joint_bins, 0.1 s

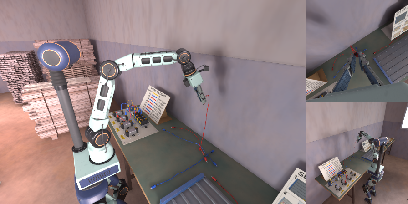R joints -13 16 -43 75 16 64 -11, 597 -196 475, 47 -16 -87, -32 -95 0, 13. Torso joints 368. Base. Camera -15 -695 818, 45 78 -43, 86 -50 -2

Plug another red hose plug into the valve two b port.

128 130 129 117 129 130 134 0 128 128 128 128
